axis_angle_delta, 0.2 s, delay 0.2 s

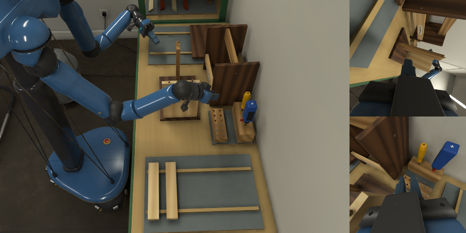R 719 -138 224, 64 41 -65, 61 -78 10, 17. L 458 319 144, 59 -73 -35, 22 -27 94, 0. Base. Camera 526 -1026 1278, 1 59 -80, 100 -2 0

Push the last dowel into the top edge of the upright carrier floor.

right position: 3.3 -0.2 -9.9; rotation: 0.55 0.83 0.06 6.5
left position: 0.0 0.0 0.0
base: 0.0 0.0 0.0
